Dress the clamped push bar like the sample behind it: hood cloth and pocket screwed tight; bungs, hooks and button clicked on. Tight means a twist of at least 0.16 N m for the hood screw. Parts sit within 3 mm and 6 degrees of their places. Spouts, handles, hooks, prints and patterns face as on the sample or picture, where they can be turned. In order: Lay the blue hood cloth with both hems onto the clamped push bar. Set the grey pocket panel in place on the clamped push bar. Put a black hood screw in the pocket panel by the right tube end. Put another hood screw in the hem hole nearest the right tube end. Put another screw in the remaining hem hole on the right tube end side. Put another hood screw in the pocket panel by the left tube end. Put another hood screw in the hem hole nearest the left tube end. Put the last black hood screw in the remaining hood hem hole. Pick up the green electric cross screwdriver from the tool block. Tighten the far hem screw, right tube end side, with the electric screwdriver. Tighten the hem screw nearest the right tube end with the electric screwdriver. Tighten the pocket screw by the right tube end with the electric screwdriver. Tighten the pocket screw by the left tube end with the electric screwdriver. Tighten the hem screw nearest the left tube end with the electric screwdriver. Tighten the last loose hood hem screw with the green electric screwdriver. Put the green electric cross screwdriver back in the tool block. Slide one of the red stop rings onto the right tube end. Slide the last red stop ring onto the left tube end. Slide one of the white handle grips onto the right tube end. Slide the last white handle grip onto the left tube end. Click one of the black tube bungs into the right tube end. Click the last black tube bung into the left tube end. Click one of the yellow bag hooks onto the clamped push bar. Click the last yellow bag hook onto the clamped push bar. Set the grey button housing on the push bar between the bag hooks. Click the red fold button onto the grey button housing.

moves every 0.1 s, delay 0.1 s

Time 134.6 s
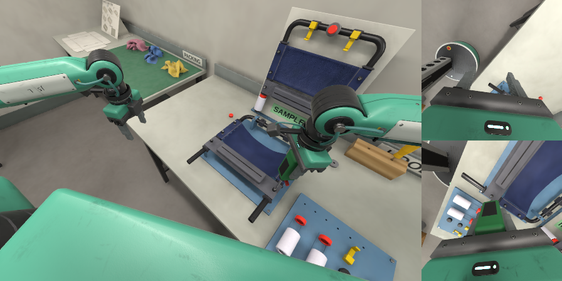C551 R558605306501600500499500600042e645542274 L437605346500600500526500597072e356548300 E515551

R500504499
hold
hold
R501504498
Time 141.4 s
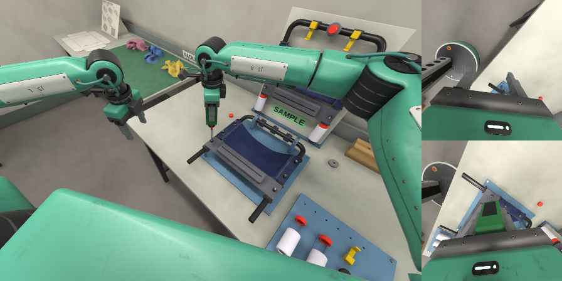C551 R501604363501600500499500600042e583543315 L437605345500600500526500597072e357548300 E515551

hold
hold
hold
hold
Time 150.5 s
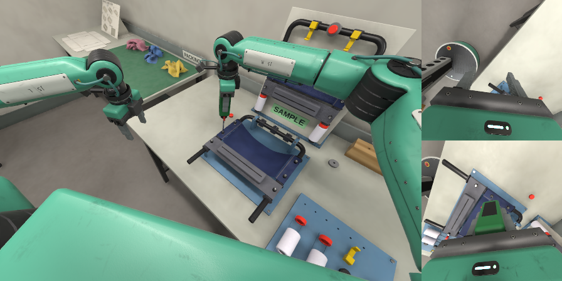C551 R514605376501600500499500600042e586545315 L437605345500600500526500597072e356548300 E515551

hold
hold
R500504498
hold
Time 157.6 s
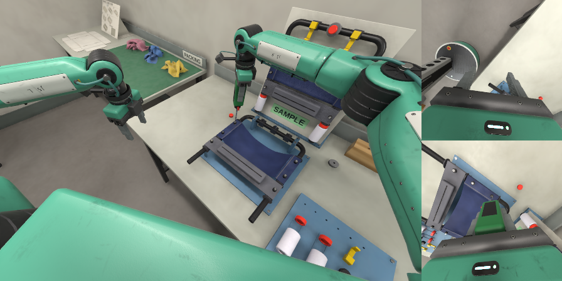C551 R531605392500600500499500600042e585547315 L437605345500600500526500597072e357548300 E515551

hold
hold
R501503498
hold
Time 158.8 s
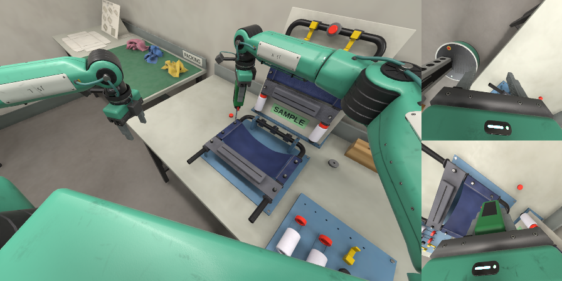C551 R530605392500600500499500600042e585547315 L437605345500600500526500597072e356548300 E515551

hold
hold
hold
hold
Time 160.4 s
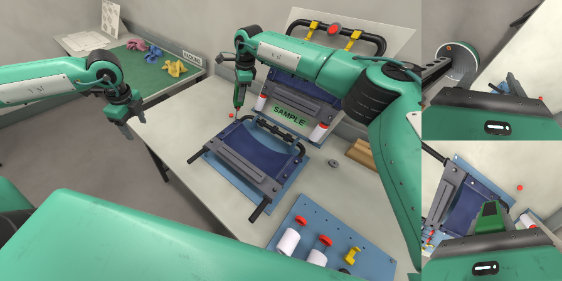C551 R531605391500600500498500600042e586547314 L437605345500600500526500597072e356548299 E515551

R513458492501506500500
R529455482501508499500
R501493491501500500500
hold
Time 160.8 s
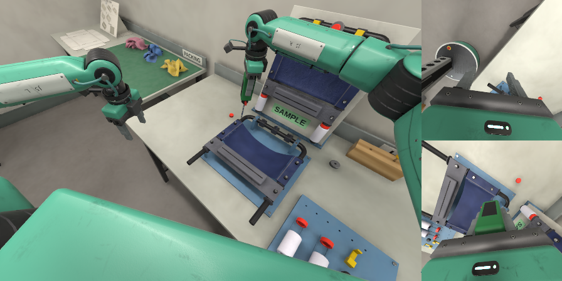C551 R534599389498600502501498600042e592544314 L437604345500600501526500597072e355548301 E515551

R488520506
hold
hold
R503490496
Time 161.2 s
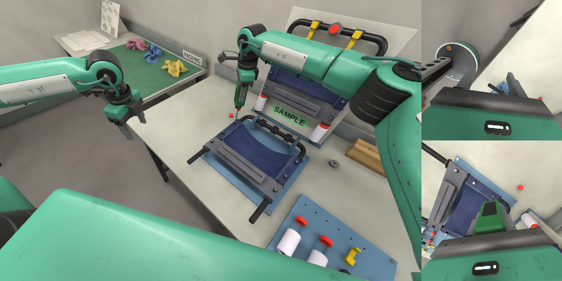C552 R532604390498600500499500600042e589547313 L437605345500600499526501597072e357548299 E515551

R502483496
R503479496
R508479495500501500500
R523486488500503500500
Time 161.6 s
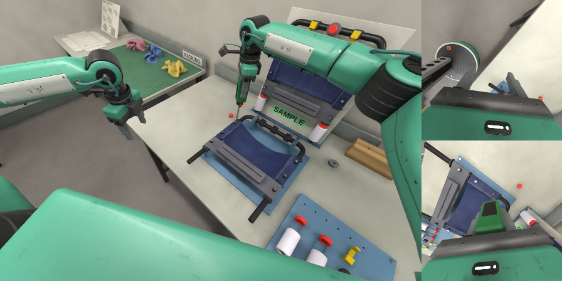C551 R533596389498600501500499600042e591543313 L437605345500600500526500597072e357548300 E515551

R538494480500505500500
R547498476500507500500
R549499475499507500500
R548499475499507500500
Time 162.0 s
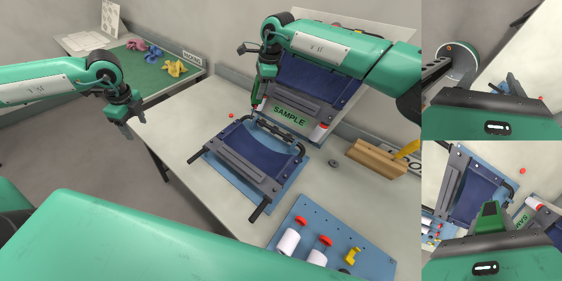C551 R552595380498600501509499600042e610542305 L437604345500600500526500597072e356548300 E515551

R547499476500507499500
R548499476500507499500
R548499475499507500500e535499472
R548499475499507500500e532500472
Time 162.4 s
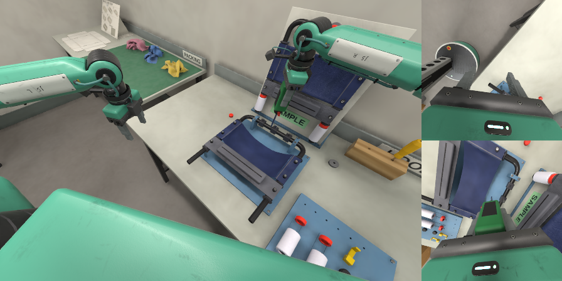C551 R570596372499600501519499598042e624542296 L437605345500600500526500597072e356548300 E515551

R548498476500507500500e531501470
R548499476500507500500e529500469
R548499475500507500500
R547498475499507500500
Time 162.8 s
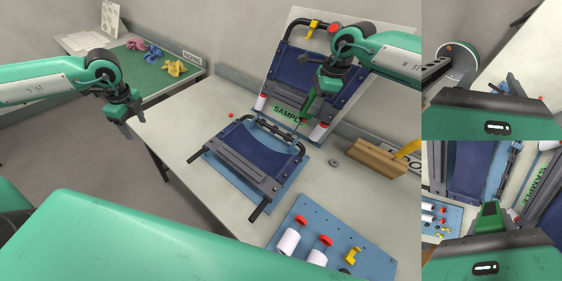C551 R591595361499600501529500596042e639541282 L437604345500600500526500597072e356548300 E515551

R547499476499507499500
R547499476500507499500
R547499476500507500500
R547499477500507500500
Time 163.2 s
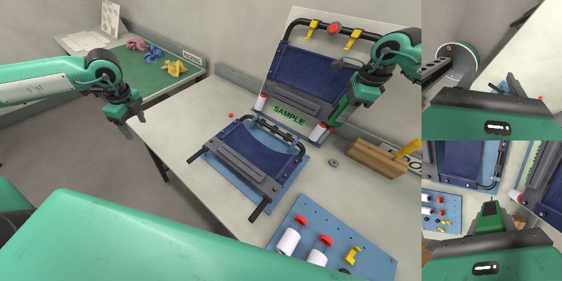C551 R615595350499600500541500591042e652543263 L437604345500600500526500597072e356548300 E515551

R549499479500507499500e513502473
R550498484500507499500e510502477
R550498491499507500500e506502485
R550499499499507500500e502502495
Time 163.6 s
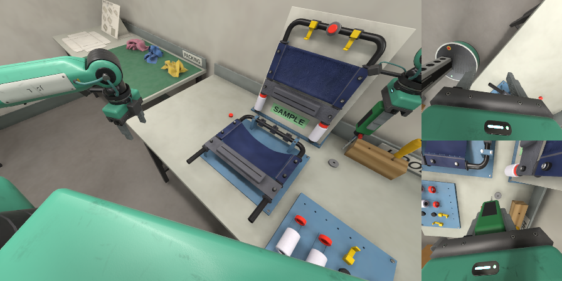C551 R635596344500600500549500587042e656545253 L437604345500600500526500597072e356548300 E515551

R550499506500507500500e499501503
R550499512500507499500
R548498516500507499500
R547498517500507499500
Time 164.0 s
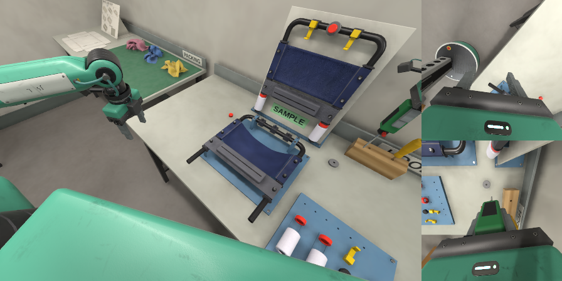C551 R660596349499600499560501580042e655545255 L437604345500600500526500597072e356548300 E515551

R546499517500507499500
R540504515501507499500
R531510512501506499500
R516514507500504499500
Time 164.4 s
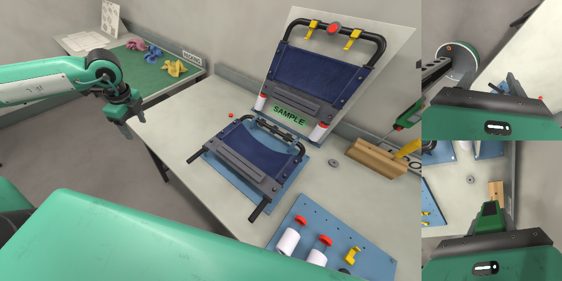C551 R677598355500600499567501574042e651546263 L437604345500600500526500597072e356548300 E515551

R504515502500503499500
R498511500
R498506499
R498503499
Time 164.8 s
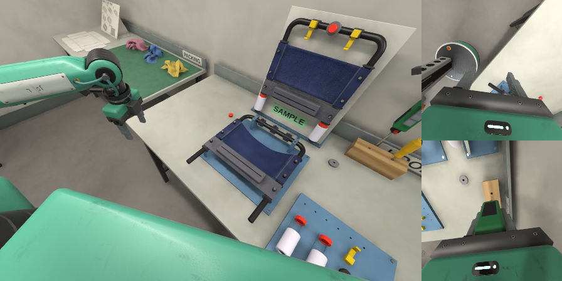C551 R679605356501600499570500572042e650550267 L437604345500600500526500597072e355548300 E515551

hold
R499499499
hold
hold
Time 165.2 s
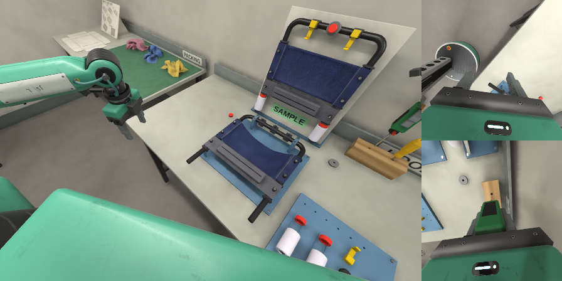C551 R679606356501600499570500572042e650550267 L437604345500600500526500597072e356548300 E515551

hold
hold
hold
R497497500
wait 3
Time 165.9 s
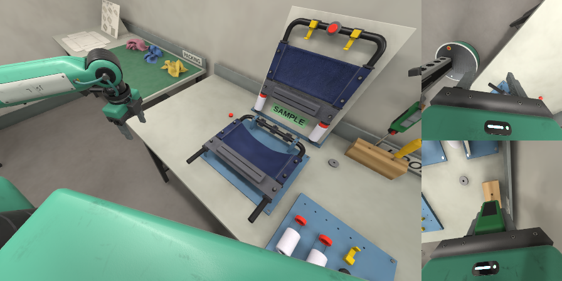C551 R679606357501600499570500572042e650550267 L437604345500600500526500597072e356548300 E515551

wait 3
R499504500
R499510501500501500500
R499510501
R499508499
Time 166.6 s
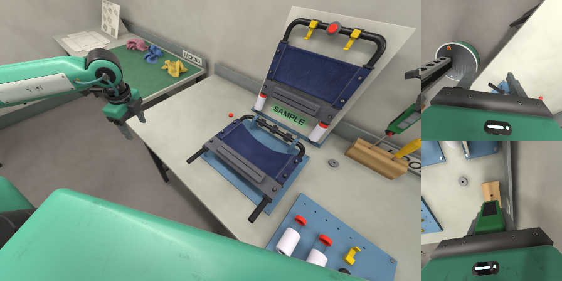C551 R679609357500600499570500571042e649552268 L437604345500600500526500597072e356548300 E515551

R499507498
R499508498
R499513499
R499519499
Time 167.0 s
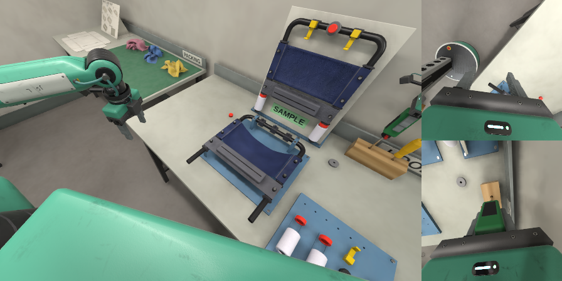C551 R679614357500600499570500571042e650554268 L437604345500600500526500597072e356548300 E515551

R500523499
R500521499
R499516499
R499511499
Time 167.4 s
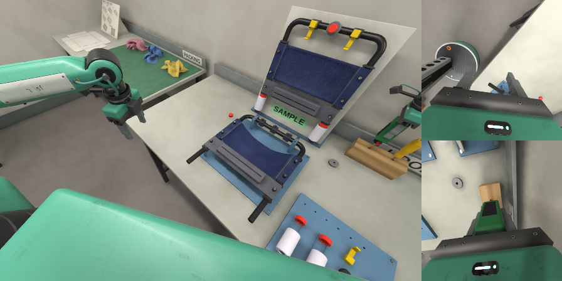C551 R679624357500600499570501571042e649558268 L437604345500600500526500597072e355548300 E515551

R499505499
hold
hold
R499499499500500499522
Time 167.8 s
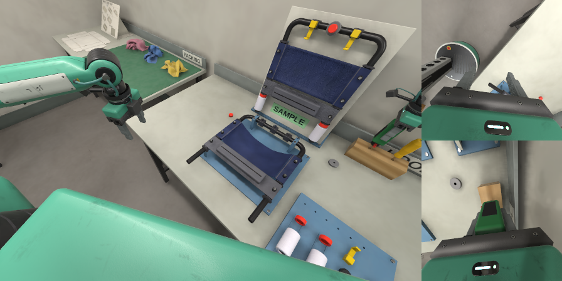C551 R679627357500600499570500571042e649559269 L437604345500600500526500597072e356548300 E515551

hold
R499498499
hold
hold
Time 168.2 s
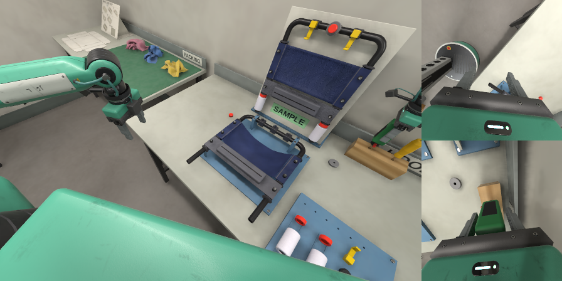C551 R679626357501600499570500571064e649559269 L437604345500600500526500597072e356548300 E515551

hold
R499489499
R499478499
R500468498e499485502
R499462498e498481501
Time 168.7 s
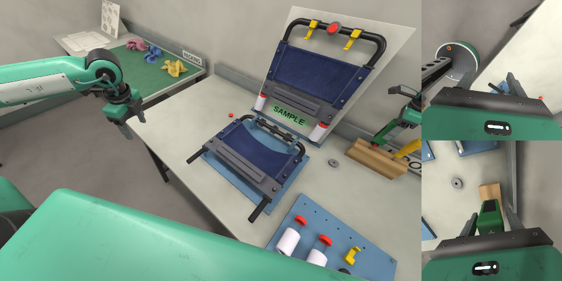C551 R679620357501600499570500571064e650555268 L437604345500600500526500597072e356548300 E515551

R498462499501503501500
R497467499502508501500
R495475500505516501500
R493484502507522501500
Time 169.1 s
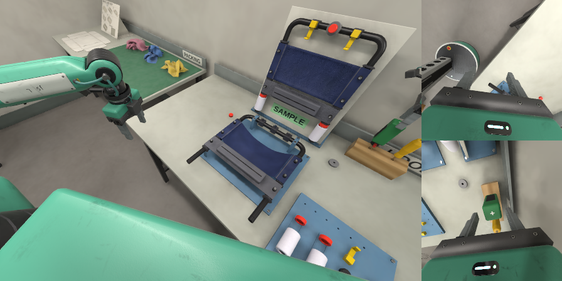C551 R678605358500600502577499564064e651549265 L437604345500600500526500597072e356548300 E515551

R492489502507525501500
R492490502507526501500
R492491502508526501500
R492491503508526501500
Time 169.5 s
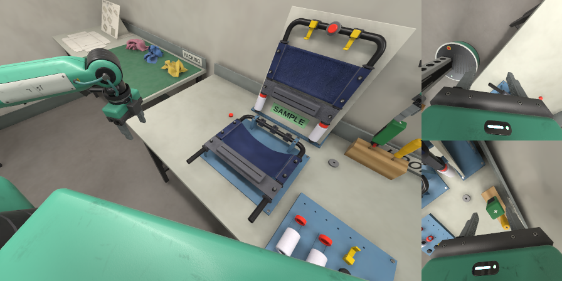C551 R675600359502599513595495531064e654548259 L437604345500600500526500597072e356548300 E515551

R492491502508526501500
R492491502508526501500
R492491502507526501500
R492491502507526501500
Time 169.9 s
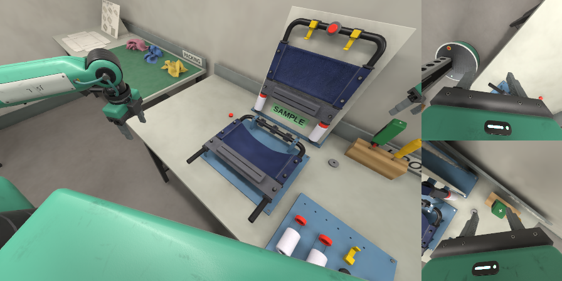C551 R672597360506597522600494495064e656547254 L437604345500600500526500597072e356548300 E515551

R494492501507524501500
R495493500507522501500e501495497
R496494500505516501500
R497495500503511500500
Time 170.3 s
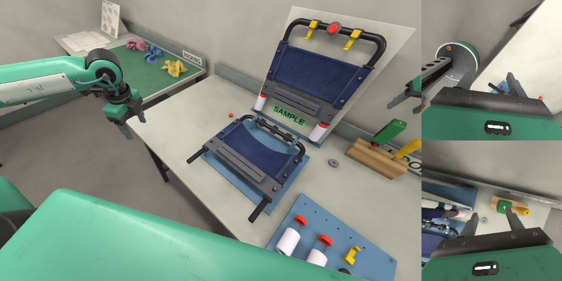C551 R669594361514595529591498459064e657546251 L437604345500600500526500597072e356548300 E515551

R498497500
hold
hold
hold
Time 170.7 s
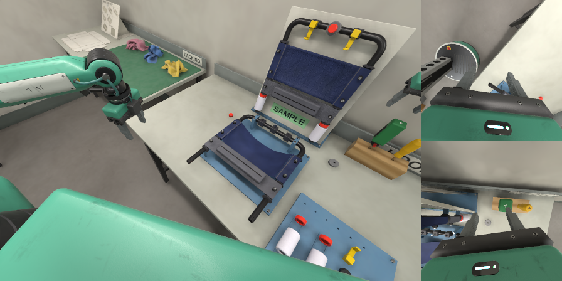C551 R668593362517594530587500450064e657545251 L437604345500600500526500597072e356548300 E515551

B498502500
B494507497
B487514493
B480521489
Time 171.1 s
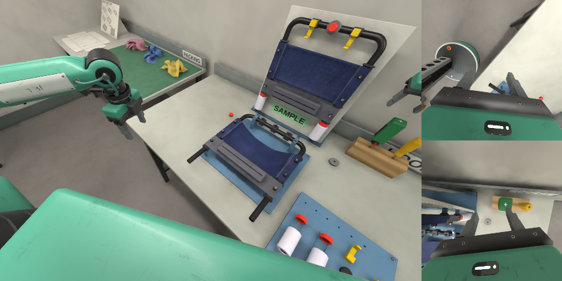C551 R668593361517594529587500451064e655545250 L436604345499600500526501597072e354548299 E515551

B474527486
B469533483
B464539480
B460543478
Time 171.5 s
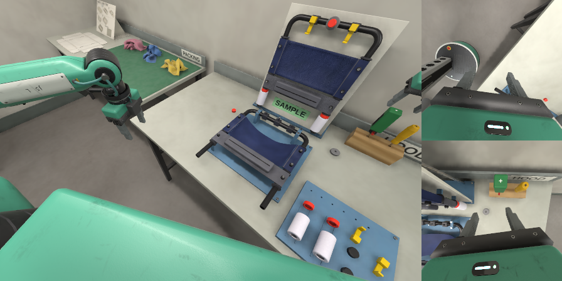C551 R668593362517594530587500451064e656545251 L437604345500600500526500597072e355548300 E515551

B458546477
B456548476
B455549475
R498499499 B456548475
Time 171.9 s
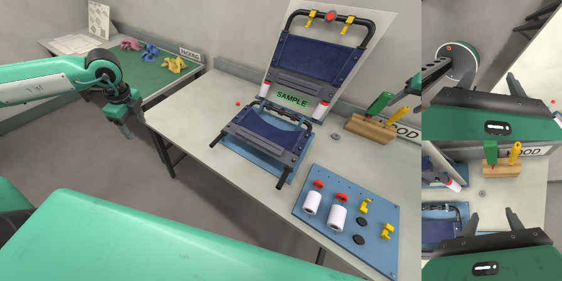C551 R668593362517594530587500451064e660545254 L437604345500600500526500597072e358548301 E515551

B456547475
B458545477
B461542479
B465538481
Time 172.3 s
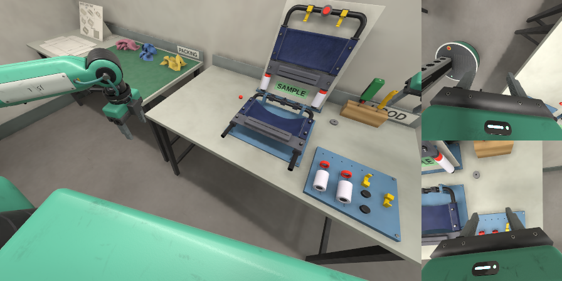C551 R668593362517594530587500451064e659545254 L437604346500600500526500597072e358548301 E515551

B470532483
B476526486
B482519490
B489512494
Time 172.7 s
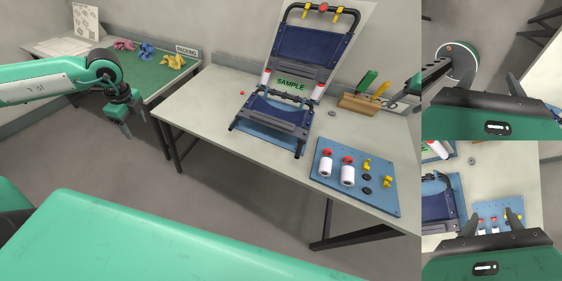C551 R668592362517594530587500450064e659545253 L437604346500600500526500597072e358548301 E515551

B495505497
hold
hold
hold
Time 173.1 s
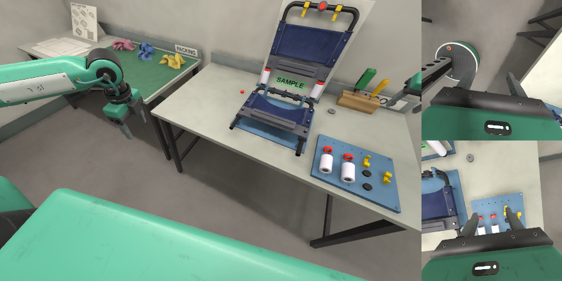C551 R668593362517594529587500451064e656545251 L437604346500600500526500597072e356548300 E515551

hold
hold
hold
hold
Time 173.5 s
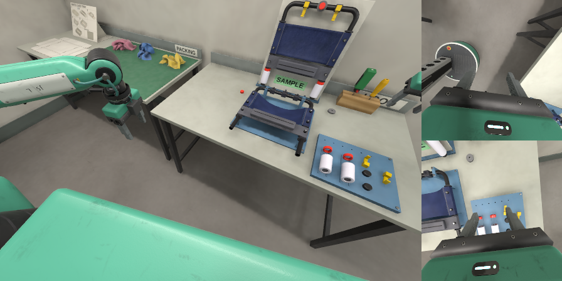C551 R668593362517594530587500451064e657545251 L437604345500600500526500597072e356548300 E515551

hold
R500502499 L500502499
R499507498e499509502 L499508499e501508502
R499514498e499516502 L499514499e501516502
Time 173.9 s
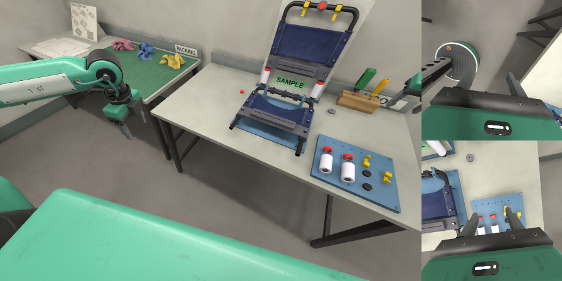C551 R668593362517594530587500451064e657545251 L437605345500600500526500597072e356548300 E515551

R500519499e499520503 L500519499e501520502
R500523500e499522503 L500524499e501520502
R500523499e499523503 L500524499e501521502
R499522499e499522502 L500521499e501521502
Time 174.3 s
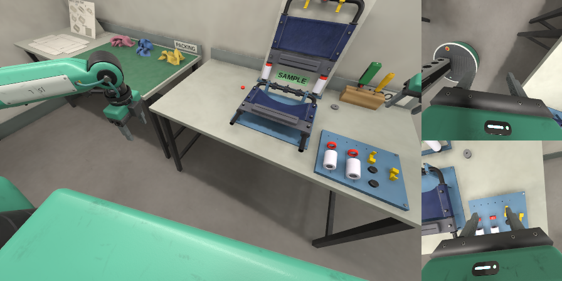C551 R668594362517594530587500451064e657544251 L437606345500600500526500597072e356547300 E515551

R499519499e499521502 L500519499e501520502
R499519499e499521502 L499519499e501520501
R500521499e499522502 L499521499e501521501
R500520499e499522502 L500521499e501522502
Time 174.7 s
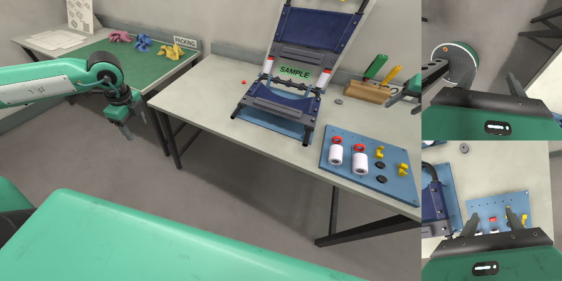C551 R668594362517594530587500451064e657544251 L437605345500600500526500597072e356547300 E515551

R500521499e499523502 L500521499e501522502
R500520499e499522502 L500520499e501521502
R499520498e499522502 L500521499e501521502
R499520499e499522502 L500521499e501521502
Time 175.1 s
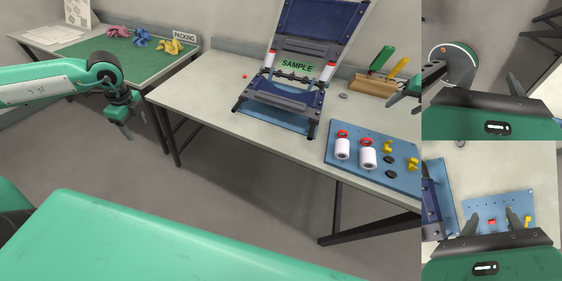C551 R668594362517594530587500451064e657544251 L437605345500600500526500597072e356547300 E515551

R500520499e499522503 L499520499e501521501
R500516499e499521503 L499516499e501521501
R500510499e499515503 L500510499e501515502
L500504499
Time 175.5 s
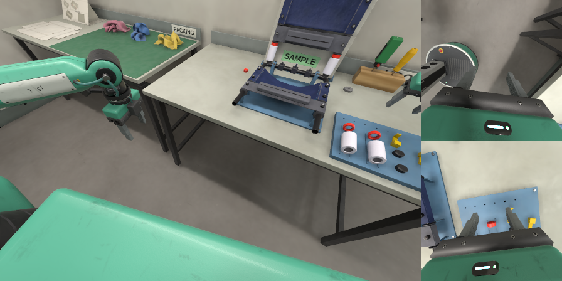C551 R668593362517594529587500451064e657544251 L437604345500600500526500597072e356547300 E515551

R499500499
hold
hold
hold
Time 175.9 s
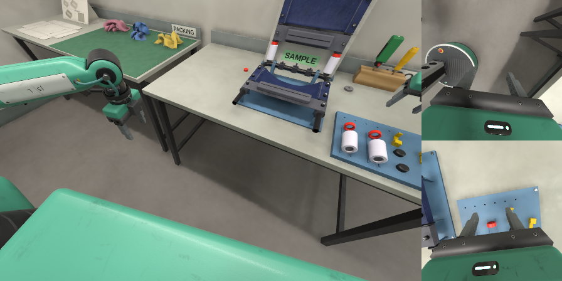C551 R668593362517594530587500451064e657545251 L437604345500600500526500597072e356548300 E515551

R490504499500500500488
R478509499
R465514499
R456517499
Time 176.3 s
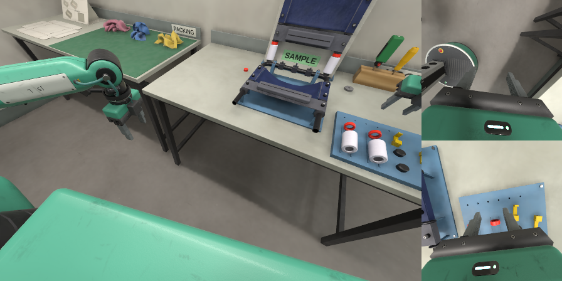C551 R659597362517594530587500450052e657546251 L437604345500600500526500597072e356548300 E515551

R455518499
R460517499
R471515499
R481512499
